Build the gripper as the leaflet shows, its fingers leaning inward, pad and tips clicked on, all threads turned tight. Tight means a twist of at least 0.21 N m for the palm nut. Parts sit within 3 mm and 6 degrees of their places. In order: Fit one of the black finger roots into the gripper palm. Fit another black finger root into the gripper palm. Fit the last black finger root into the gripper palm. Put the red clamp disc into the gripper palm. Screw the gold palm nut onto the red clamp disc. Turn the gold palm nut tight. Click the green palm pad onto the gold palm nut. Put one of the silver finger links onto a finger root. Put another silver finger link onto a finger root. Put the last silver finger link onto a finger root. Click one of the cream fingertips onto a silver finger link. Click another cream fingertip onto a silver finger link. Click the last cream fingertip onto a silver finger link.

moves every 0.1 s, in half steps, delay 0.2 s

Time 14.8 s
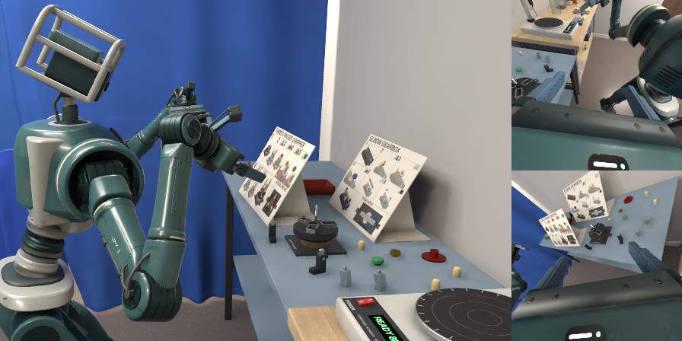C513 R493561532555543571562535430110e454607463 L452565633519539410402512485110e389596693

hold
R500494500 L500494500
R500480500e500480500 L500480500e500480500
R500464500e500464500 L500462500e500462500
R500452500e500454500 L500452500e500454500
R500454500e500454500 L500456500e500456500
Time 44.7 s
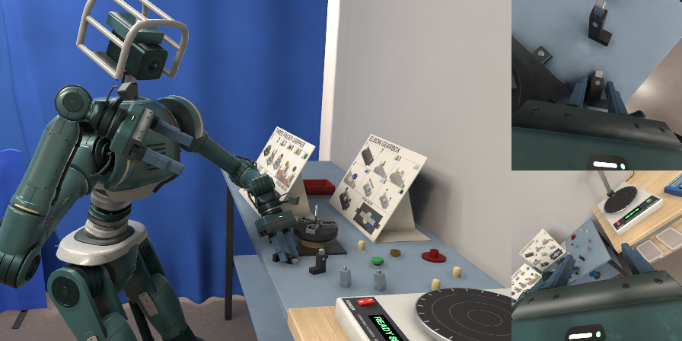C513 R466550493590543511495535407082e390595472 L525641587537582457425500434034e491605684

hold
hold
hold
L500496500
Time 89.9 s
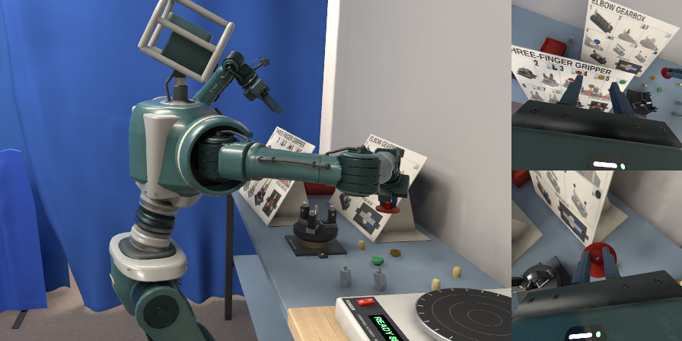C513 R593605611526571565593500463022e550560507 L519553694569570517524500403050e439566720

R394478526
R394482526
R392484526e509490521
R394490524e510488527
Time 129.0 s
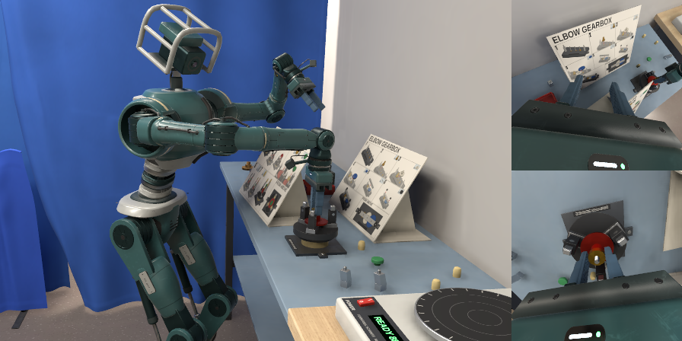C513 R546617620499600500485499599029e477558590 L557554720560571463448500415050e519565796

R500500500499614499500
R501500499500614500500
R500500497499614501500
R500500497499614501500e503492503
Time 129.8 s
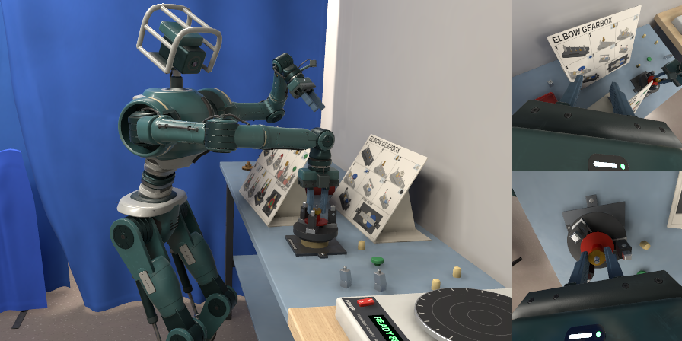C513 R546617620500600501599500513029e477557590 L557554720560570463448500415050e518565797

R497500497499614501500
R497500497499616501500e503490503
R497500497499616501500
R496500498499614501500
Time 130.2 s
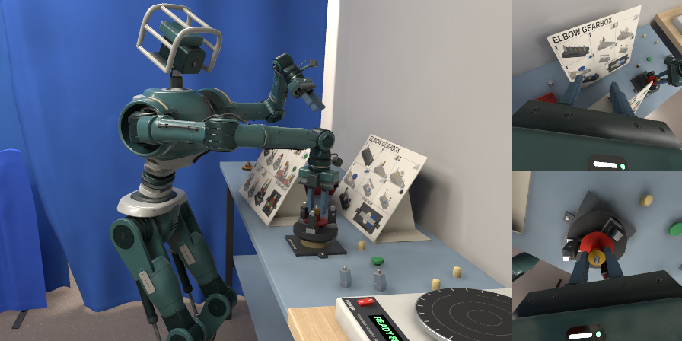C513 R546617620500600501577500437029e477556590 L557554720560571463448500415050e518565797

R496500498499614501500
R496500498499614501500
R496500498499614501500
R496500498500616503500
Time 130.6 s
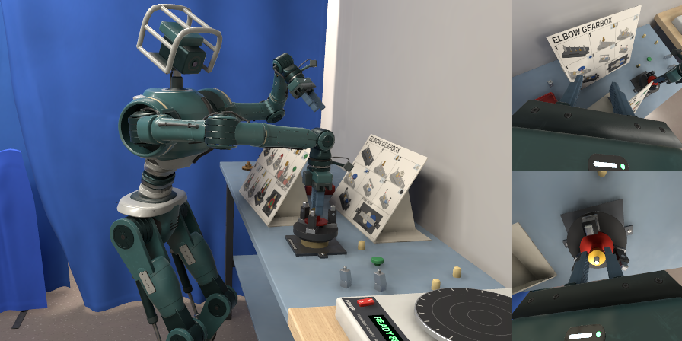C513 R546617620501600501506501400029e477555590 L558554720560571463448500415050e519565797

R496500498500616503500e500486503
R497500500499614501500
R497500500499614501500
R497500500499614501500
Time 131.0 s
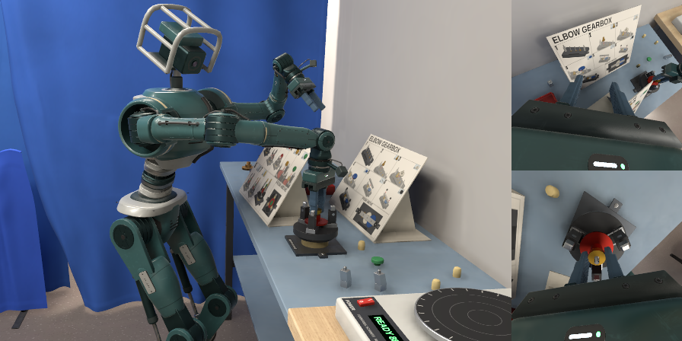C513 R546617620500600501431501428029e477553590 L557554720560571463448500415050e519565797

R497500500499614501500
R497500500499614501500
R499500501499616501500
R499500501500614503500
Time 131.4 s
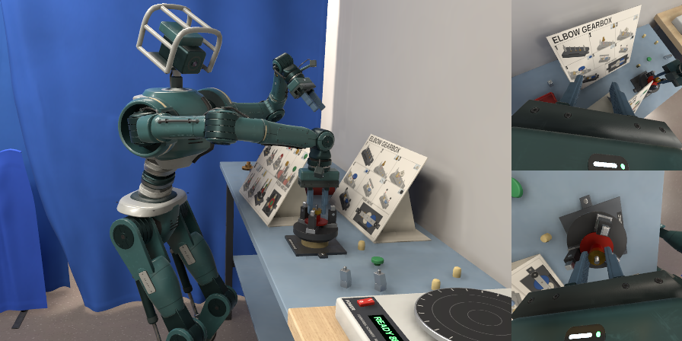C513 R546617620501600501400501501029e477551591 L557554720560571463448500415050e518565797

R499500501501608501500
R499500501500568500500
R500500500500528500500
hold
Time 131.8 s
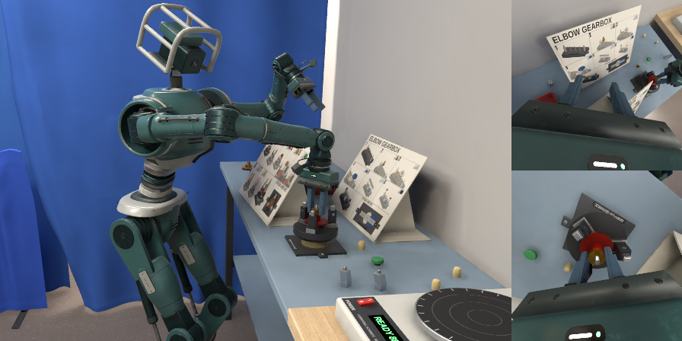C513 R546617620500600501429500571029e478550591 L557554720560571463448500415050e518565797

hold
R500500500500500500510
R500500500500500500508
hold
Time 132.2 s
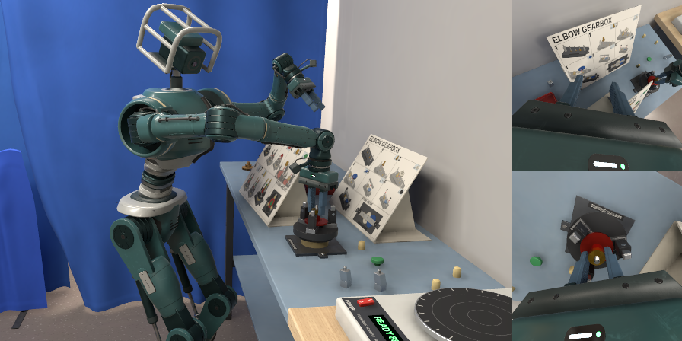C513 R546617620500600501433500574029e478550591 L557554720560570463448500415050e518565797

hold
R500500500500492500500
R500500500500454500500
R500500500500412500500
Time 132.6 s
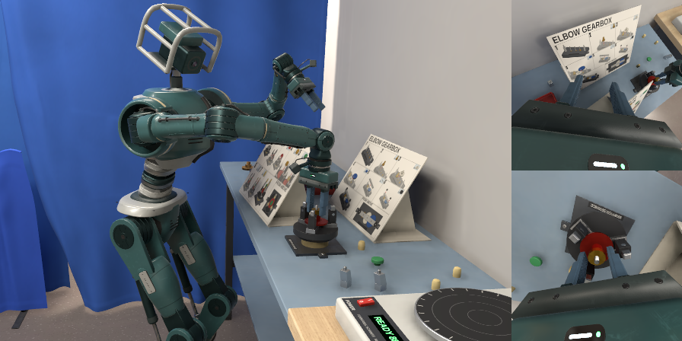C513 R546617620500600501433500574037e478550591 L557554720560570463448500415050e518565797

R500500500501390501500
R500500500501386501500e501502501
R500500500500386500500
R500500500501386499500
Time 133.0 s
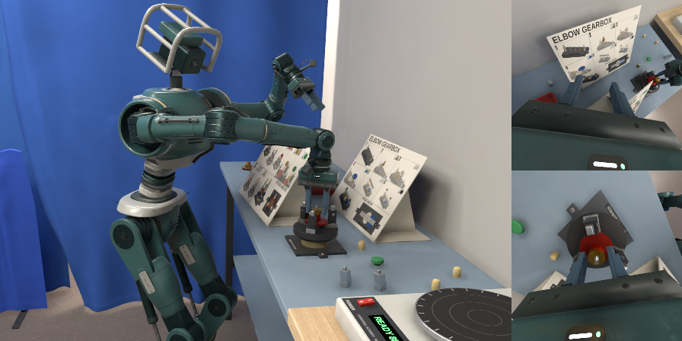C513 R546617620499600501402499522037e478551591 L557554720560570463448500415050e518565797

R500500500501386499500
R500500500500384500500
R500500500500384500500
R500500500501386501500
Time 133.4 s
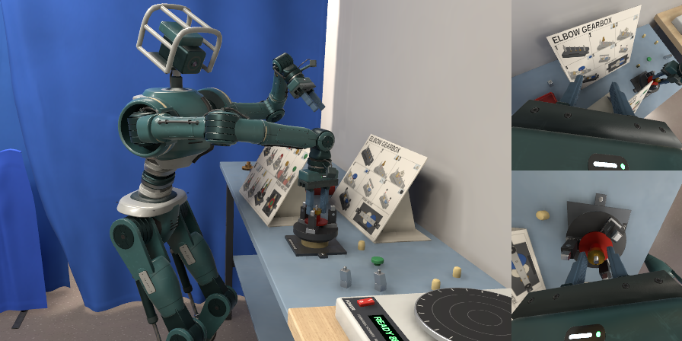C513 R546617620500600501418500443037e477552590 L557554720560570463448500415050e518565797

R500500500501386501500
R500500500501386499500
R500500500501386499500
R500500500501386499500
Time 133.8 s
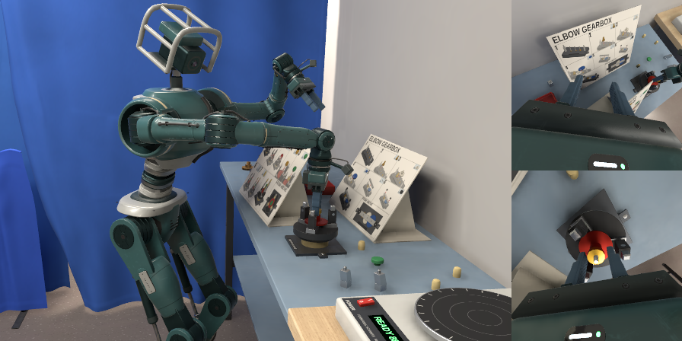C513 R546617620499600500486500401037e478554590 L557554720560571463448500415050e518565797

R500500500500386500500
R500500500500386500500
R500500500501386501500
R500500500501384501500e503498503
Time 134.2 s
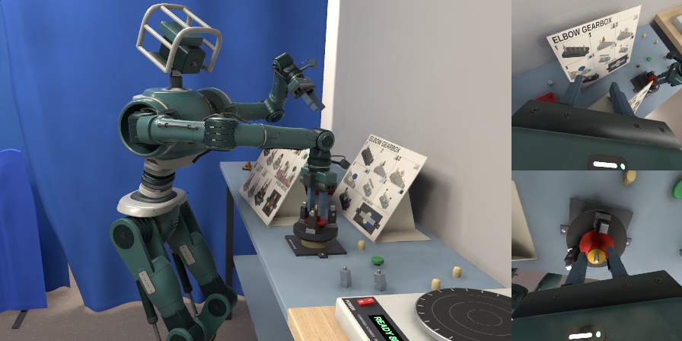C513 R546617620500600500563500422037e477556590 L557554720560571463448500415050e518565797

R500500500501384499500
R501500501501386499500
R500500500500386500500
R500500500500386500500
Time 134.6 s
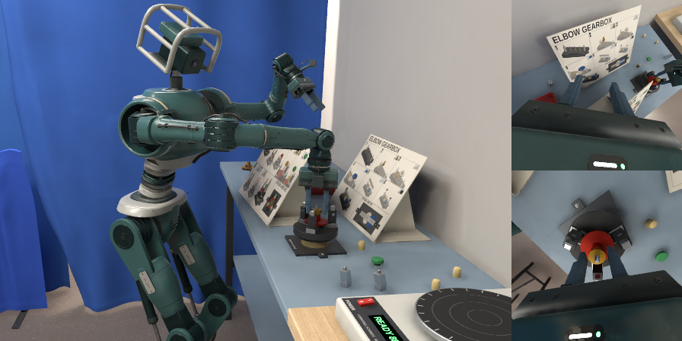C513 R546617620500600501600500493037e477556590 L557554720560571463448500415050e519565797

R500500500501384501500
R500500500501386501500
R500500500500386500500
R500500500501386499500
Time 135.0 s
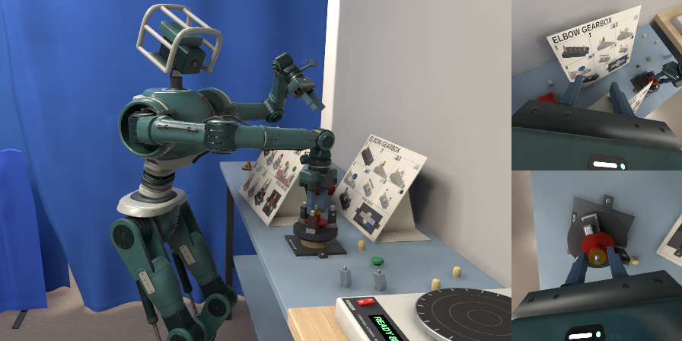C513 R546617620500600501573500569037e477557590 L557554720560570463448500415050e519565797

R500500500500386500500
R500500500500392500500
R500500500500430500500
hold
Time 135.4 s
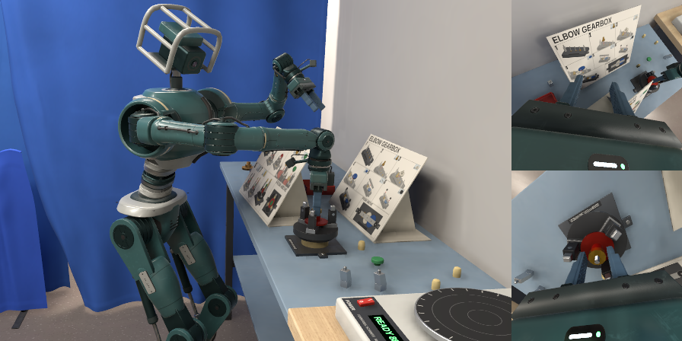C513 R546617620500600500500500600037e477558589 L557554720560570463448500415050e519565797

R500500500500496500500
R500500500500500500463
hold
hold
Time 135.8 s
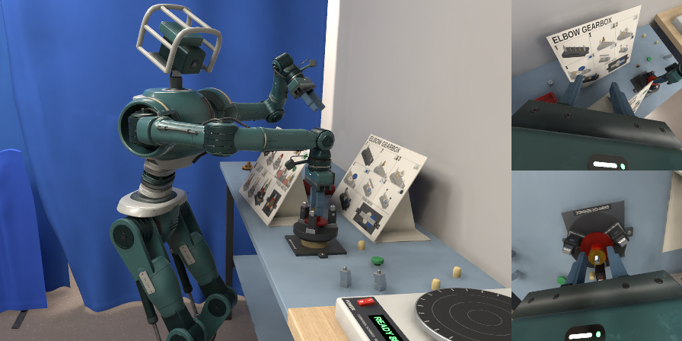C513 R546617620500600500479500598037e477559589 L557554720560570463448500415050e519565797

hold
R500500500500508500500
R500500500500544500500
R500500500500582500500e501490501
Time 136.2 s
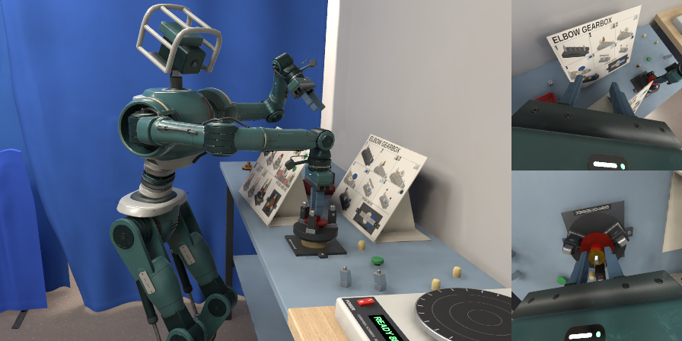C513 R546617620500600500479500598029e477559589 L557554720560570463448500415050e519565797

R500500500500604500500
R500500500500608500500
R500500500499610501500
R499500499499610501500
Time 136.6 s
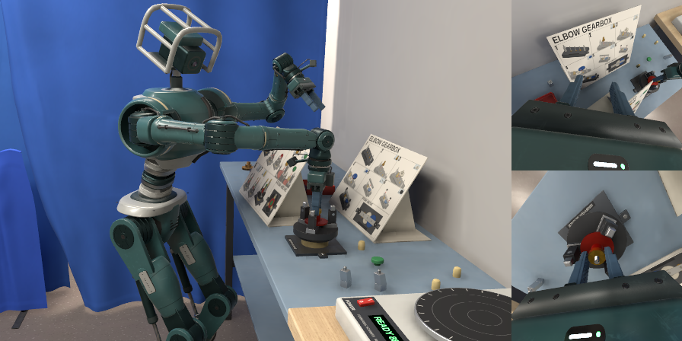C513 R546617620500600501537499593029e477557590 L557554720560570463448500415050e518565797

R499500499499610501500
R499500499499608501500
R499500499499608501500
R499500499499610501500
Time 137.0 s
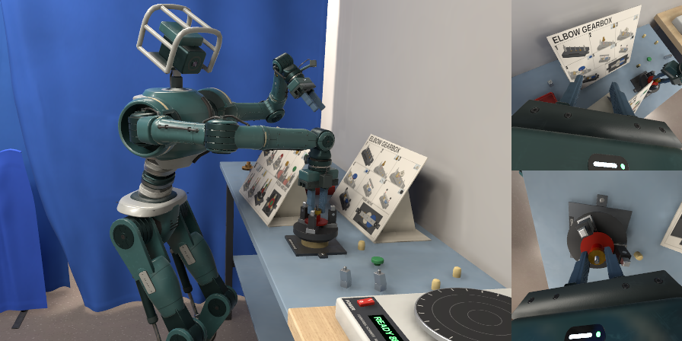C513 R546617620500600501592500540029e477557590 L557554720560571463448500415050e518565797

R499500499499610501500e503492503
R499500499499610501500
R497500497499610501500
R497500497499610501500
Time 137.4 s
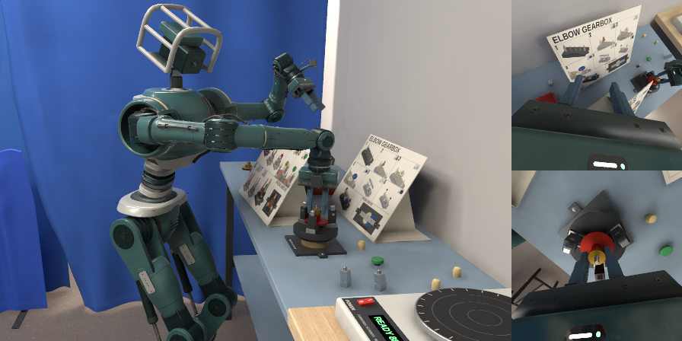C513 R546617620500600501593500463029e477556590 L557554720560571463448500415050e518565797

R497500497499608501500
R496500498499608501500
R496500498499610501500e503490503
R496500498499610501500
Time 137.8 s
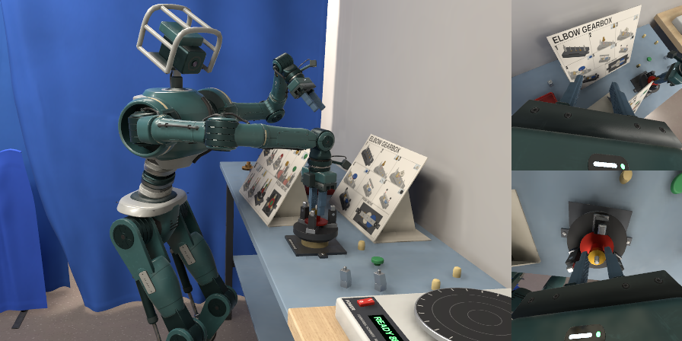C513 R546617620501600501540501409029e477556590 L557554720560571463448500415050e518565797

R496500498499610501500
R496500498500610503500
R497500500500608503500
R497500500499608501500
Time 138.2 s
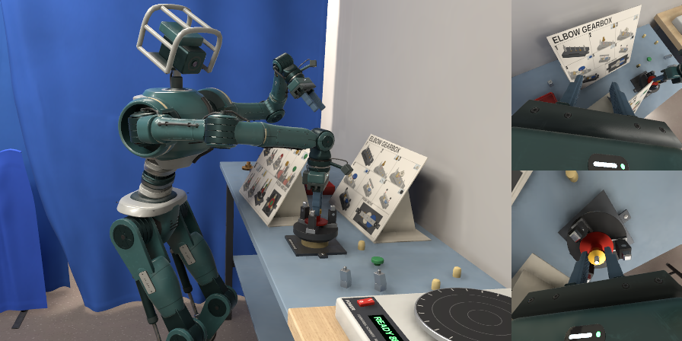C513 R546617620501600501463501407029e477554590 L557554720560571463448500415050e518565797

R497500500499610501500e501486504
R497500500499610501500
R497500500500608503500
R497500500500608503500
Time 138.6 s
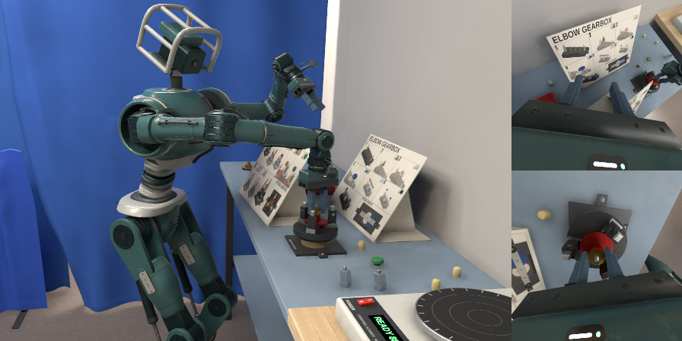C513 R546617620501600501408501460029e477553590 L557554720560571463448500415050e519565797

R497500500500610503500
R497500500499604501500
R499500501499566501500
R499500501499526501500
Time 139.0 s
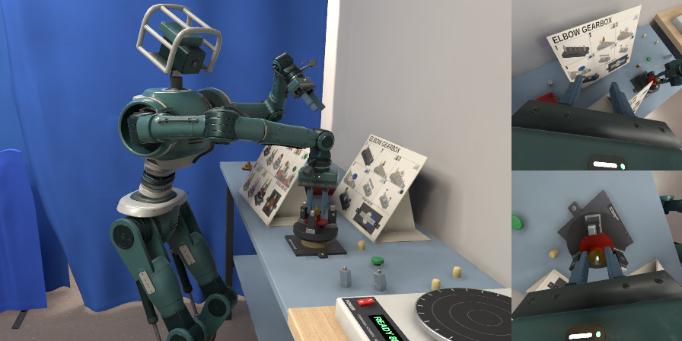C513 R546617620500600501407500536029e477551591 L557554720560571463448500415050e519565797

hold
R499500501501502501500
hold
hold
R500500500500526500500
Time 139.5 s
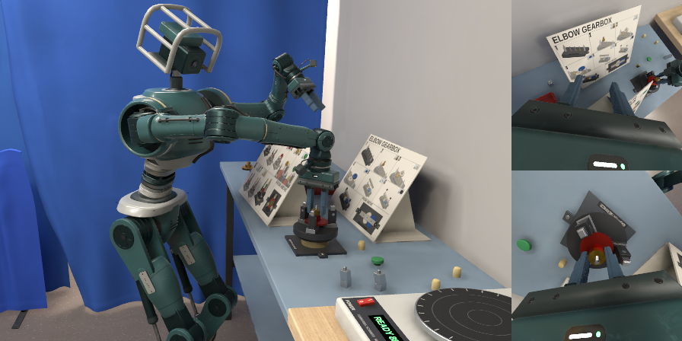C513 R546617620500600500415500553029e478550591 L557554720560571463448500415050e519565797

R500500500500548500500
R500500500500540500500
hold
hold
